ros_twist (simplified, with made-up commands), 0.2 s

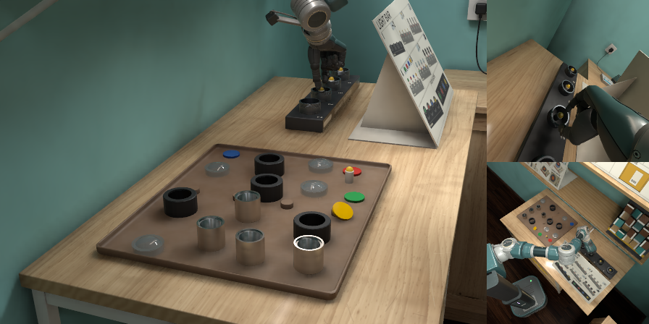R -84 -698 86, -5 0 -100, -98 -18 5, 16, tips 15 26 124, 15 69 125, 7 45 64, -10 43 58, -22 40 54. Base. Camera 1167 63 494, -71 -58 -39, -62 78 -3

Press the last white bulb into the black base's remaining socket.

twist: {linear: {x: 0.182, y: 0.067, z: 0.032}, angular: {x: 0.00, y: -0.01, z: 0.52}}
gripper: {position: 0.019}
thumb: {thumb_x: -0.001, thumb_y: 0.017, thumb_z: 0.004}
index: {index_x: 0.001, index_y: -0.006, index_z: 0.003}
middle: {middle_x: 0.000, middle_y: 0.000, middle_z: 0.014}
ring: {ring_x: 0.000, ring_y: -0.013, ring_z: 0.020}
little: {little_x: 0.004, little_y: -0.004, little_z: 0.015}
cmd_vel: {linear: {x: 0.000, y: 0.000}, angular: {z: 0.00}}
